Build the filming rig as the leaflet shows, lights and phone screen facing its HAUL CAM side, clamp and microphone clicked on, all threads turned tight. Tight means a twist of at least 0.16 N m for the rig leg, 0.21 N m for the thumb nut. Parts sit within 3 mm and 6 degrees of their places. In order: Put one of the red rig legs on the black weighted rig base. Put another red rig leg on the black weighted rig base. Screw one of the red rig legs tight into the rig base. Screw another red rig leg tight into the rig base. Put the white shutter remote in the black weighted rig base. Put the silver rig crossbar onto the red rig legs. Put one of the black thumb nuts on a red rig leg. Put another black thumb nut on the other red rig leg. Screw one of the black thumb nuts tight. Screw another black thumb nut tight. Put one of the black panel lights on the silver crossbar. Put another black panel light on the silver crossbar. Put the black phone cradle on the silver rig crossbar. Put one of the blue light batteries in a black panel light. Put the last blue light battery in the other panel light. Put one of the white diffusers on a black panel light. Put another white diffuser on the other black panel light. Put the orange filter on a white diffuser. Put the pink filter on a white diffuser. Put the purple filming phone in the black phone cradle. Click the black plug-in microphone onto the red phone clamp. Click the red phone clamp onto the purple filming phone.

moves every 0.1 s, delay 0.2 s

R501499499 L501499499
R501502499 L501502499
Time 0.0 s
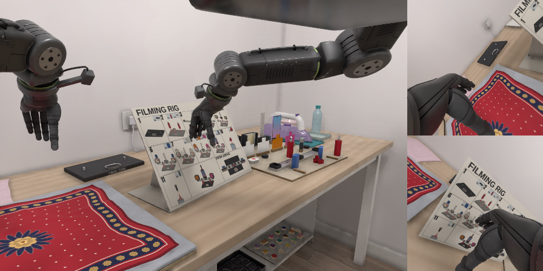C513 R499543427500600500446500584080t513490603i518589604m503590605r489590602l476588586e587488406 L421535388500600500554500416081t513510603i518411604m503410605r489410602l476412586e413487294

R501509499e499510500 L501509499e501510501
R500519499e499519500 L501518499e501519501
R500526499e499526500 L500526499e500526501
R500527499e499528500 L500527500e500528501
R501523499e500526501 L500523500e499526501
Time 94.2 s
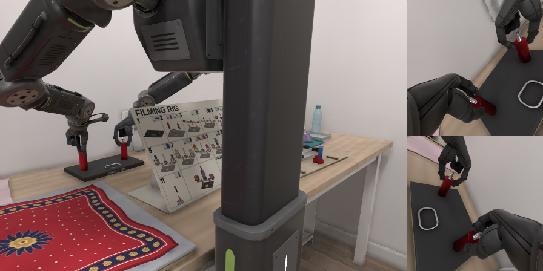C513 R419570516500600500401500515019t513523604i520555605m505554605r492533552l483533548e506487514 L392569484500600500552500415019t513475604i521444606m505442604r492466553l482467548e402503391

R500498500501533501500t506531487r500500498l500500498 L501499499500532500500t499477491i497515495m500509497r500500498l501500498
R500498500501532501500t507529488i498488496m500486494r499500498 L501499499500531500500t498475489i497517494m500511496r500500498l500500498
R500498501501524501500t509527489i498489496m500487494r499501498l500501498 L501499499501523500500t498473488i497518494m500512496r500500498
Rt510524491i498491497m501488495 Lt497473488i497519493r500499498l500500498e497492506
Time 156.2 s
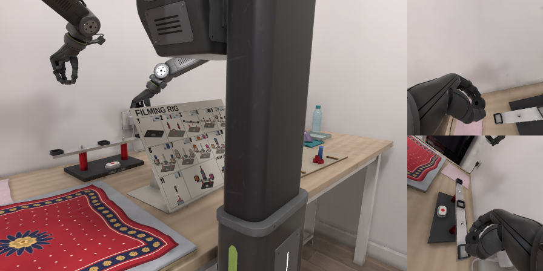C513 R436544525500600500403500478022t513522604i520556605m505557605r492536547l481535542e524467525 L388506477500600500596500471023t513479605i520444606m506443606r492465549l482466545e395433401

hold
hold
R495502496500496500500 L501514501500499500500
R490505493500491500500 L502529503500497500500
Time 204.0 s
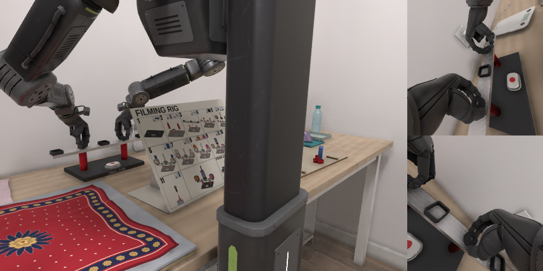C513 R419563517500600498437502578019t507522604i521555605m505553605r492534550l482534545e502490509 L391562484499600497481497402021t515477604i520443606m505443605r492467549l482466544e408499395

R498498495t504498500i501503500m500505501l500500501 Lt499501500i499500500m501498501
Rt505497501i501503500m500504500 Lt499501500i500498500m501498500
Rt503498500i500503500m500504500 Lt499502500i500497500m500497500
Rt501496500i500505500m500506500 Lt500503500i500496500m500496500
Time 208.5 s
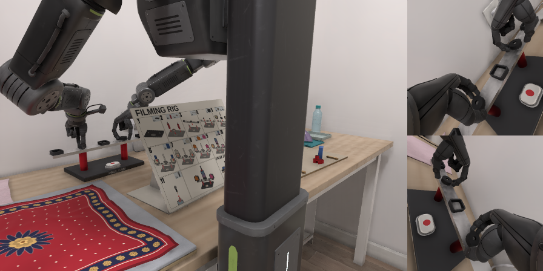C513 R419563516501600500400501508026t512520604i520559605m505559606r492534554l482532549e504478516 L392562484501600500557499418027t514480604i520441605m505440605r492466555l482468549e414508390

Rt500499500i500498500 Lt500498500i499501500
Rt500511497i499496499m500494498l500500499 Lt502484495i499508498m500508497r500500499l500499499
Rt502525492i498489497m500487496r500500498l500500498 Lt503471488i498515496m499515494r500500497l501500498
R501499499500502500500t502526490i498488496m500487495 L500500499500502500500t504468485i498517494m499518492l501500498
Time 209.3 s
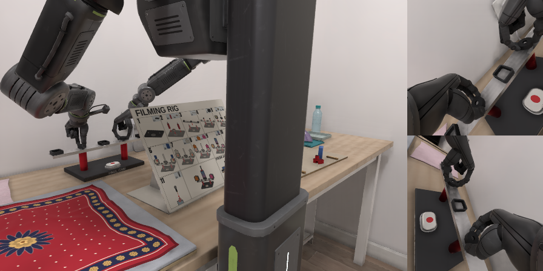C513 R419563516500600499400500507020t513523604i520555605m505556605r492534552l483533548e504476516 L392562484500600500558500419019t514476604i520444605m504443605r492466552l483467547e414508390

R501499499500511500500r500500498l500500498 L500499499500510500500t500476490i498512496r500500498l500500498
R501499499500510500500t505533484i497484494m499482492r500500498 L500499499500510500500t499476490r500500498
R501500499501510500500t506532485i497485494m499483492r500500498l500501498 L501499499500510500500t499473488i498514495m501514494r500499498l500499499
R501499500501510500500t506530487i497486495m500484493r500501498e500505498 L501499499500510500500t499470486i499516494m501516493l500499499
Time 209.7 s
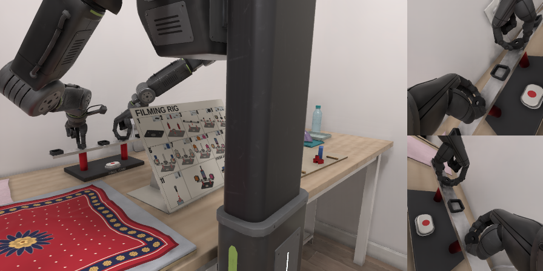C513 R419563516500600499402500519019t511523604i520555605m505556605r492534550l482533545e505479516 L391562484500600500549500413019t516476604i519444605m504444605r492467549l482467545e413507389

R501499500500511500500 L501499500500510500500t498468485i499518494
R501499500500511500500t508528488i498487496m500485494l500501499 L501499500500510500500r499499499l500499499
R501499500500511500500t508527489i498488496r500501499 L502499500500511500500i497517494
R501499500500510500500m499486494 L502499500500511500500t494468484
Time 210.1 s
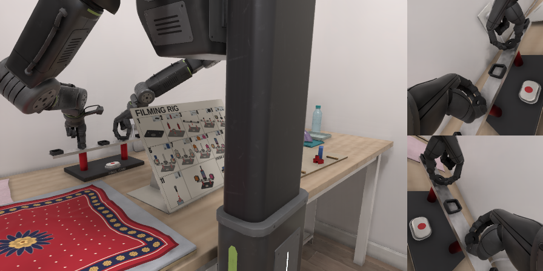C513 R418563516500600500405500530020t509523604i520555605m505556605r492534548l482534544e506481515 L391562484500600500539500408019t519476604i521444605m505444605r492466548l482466543e411506389

R501499500500510500500t509525490i497489496m500487495l500501499 L502499500500511500500
R501499500500510500500t510524491m500489495r499501499 L502499500500511499500
R501499500500510500500t510523492 L502499500500511499500
R501499500500511500500t511524491 L502499500500511499500t492468484r500499499
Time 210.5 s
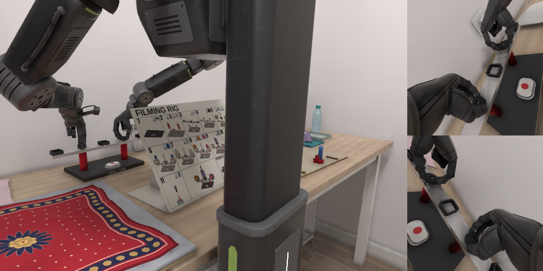C513 R419563516500600500408500540019t509523604i520555605m505555605r492535547l482535543e506483515 L391562484499600500529500404019t519475604i519443605m505444605r491465547l482465543e409504389

R501499499500511500500t511525490m500488495 L502499500500511500500
R501499499500511500500t511526489i498488496 L503499500500511500500t490469484i499517494
R501499499500510500500t512527489i498487496m500487495 L503499500500511500500e495492504
R501499499500510500500 L503499500500511500500
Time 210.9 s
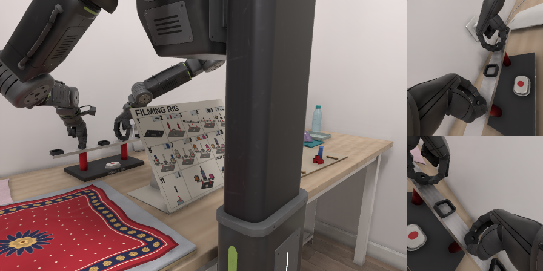C513 R419563516500600499414500551019t508523604i520555605m505555605r491536547l482535542e506484514 L391562484500600500518500402019t519476604i519443605m505445605r491464547l482465543e408502389

R501499499501511500500 L503499500500512500500t489469484m500514493
R501499499500511500500t514526490i497488496 L503499500500512500500
R501499499500511500500 L503499500500512500500
R501499499500511500500t516525490i498489496m500488495 L502499500500511500500
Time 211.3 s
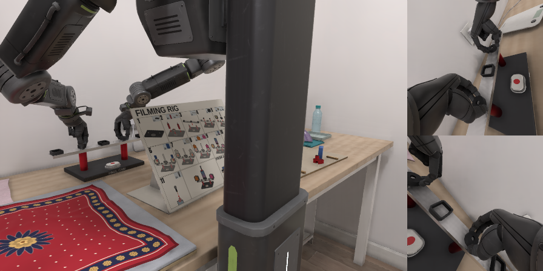C513 R419563516500600500420500560018t508524604i520554605m505555605r491536547l482535542e506486513 L391562484499600500506500400019t519476604i519443605m504445604r491464547l482465543e407500390

R501499499500511500500 L502499500500511499500
L503499500500509499500
R501499499500505500500t517524491
hold
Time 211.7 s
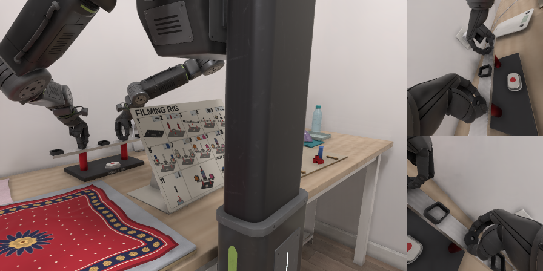C513 R419563516500600500427500568018t508524604i521554605m506555605r491536547l482535542e505487512 L391562484500600500496500400019t520476604i519443605m504445604r491464547l482465543e406499391

hold
Rt516523491m498488495 L503499500500502500500
hold
Rt511514496i498494498m499493497 Lt493479492i500511497m501509496
Rt502502500i500499500m501499500 Lt498497499i500502499m500502499
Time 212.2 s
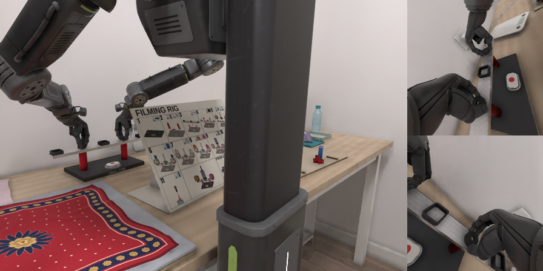C513 R419563516500600500428500569018t508523604i521554605m505555605r491536547l482535542e505487511 L391562484500600500494500400018t520475604i519443605m504445604r491464547l482465543e406499391

Rt500499500i500501500m501501500 Lt500501500i500499500m500499500
R501499499500500500500t501499500i500501500m501501500 L503499499t499501500i500499500m500498500
R501499499500494500500t501498500i500502500m501502500 L503499499500495500500t499501500i500498500m500497500
R501500499500479500500t501498500i500502500m500502500e503490507 L502500499500480500500t499502500i500497500m500497500
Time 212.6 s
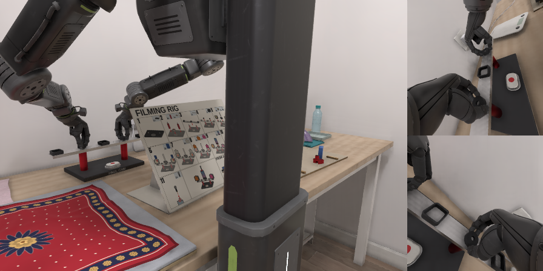C513 R419562516500600500428500569022t506521604i521556605m506557605r491536547l482535542e505487511 L391562484500600500493500400022t521478604i519442605m503444604r491464547l482465543e406499391

R501499499500465500500t503493500i500506500m500506500r500499502l500499502 L502500499500465500500t497506500i500495500m501495500r500500501l500500501
R501499499500455500500t504495500i499505500m499505500r500499503l500499503 L501499499500455500500t495505500i500497500m501495500r500501503l500501503
R502499500500458501500t505505500i499496500m499495500r500498508l501498507 L500498500500457501500t493497501i501504500m502503501r500502508l501502507
R501499501500471501500t503506500i499496500m499495500 L499499500501470501500t495496501i501508500m501503501
